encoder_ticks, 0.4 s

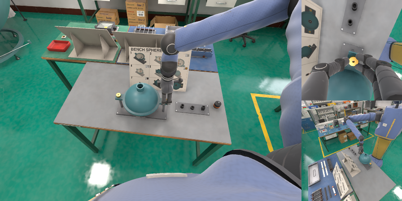R joints 95 43 -119 121 -66 -10 -8, 605 -220 154, 0 0 -100, -99 13 0, 15, tips 0 -18 176, 15 20 178, -15 19 177. Torso joints 866. Head -13 55. Camera 127 -24 870, 55 -13 -82, -23 -97 0
3127,2537,699,3420,1295,1939,1961,15,0,-18,176,15,20,178,-15,19,177,866,1896,2675

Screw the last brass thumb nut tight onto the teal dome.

3122,2538,707,3419,1290,1938,2028,0,0,4,166,15,2,171,-15,5,172,866,1896,2675
